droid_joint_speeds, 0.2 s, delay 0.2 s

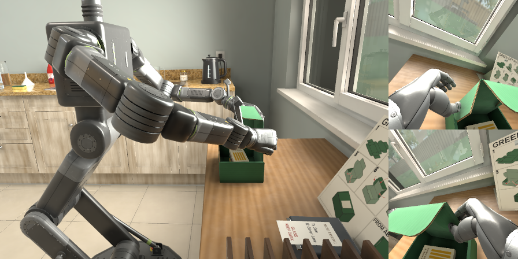R joints 64 42 -93 90 0 -6 141, 540 -42 905, 4 87 -49, 100 -4 1, 0, tips 16 42 120, 17 57 124, 3 58 125, -12 59 120, -27 55 109. L joints 26 44 -34 90 82 -28 35, 547 183 907, 14 -85 -50, -99 -16 0, 39, tips 13 -21 124, 21 -76 126, 4 -75 125, -13 -76 122, -27 -79 109. Torso joints 337. Base. Camera 373 -920 1216, -6 95 -29, 100 6 -3

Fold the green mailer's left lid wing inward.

[0.00, 0.00, 0.00, 0.00, 0.00, 0.00, 0.00, 1.00, 0.000, 0.000, 0.000, 0.000, 0.000, 0.000, 0.000, 0.000, 0.000, 0.000, 0.000, 0.000, 0.000, 0.000, 0.000, 0.10, -0.15, -0.07, -0.07, 0.17, -0.19, -0.28, 0.54, 0.003, 0.007, -0.002, 0.000, 0.000, 0.000, 0.000, 0.000, 0.000, 0.000, 0.000, 0.000, 0.000, 0.000, 0.000, 0.000, 0.000, 0.000, 0.00]
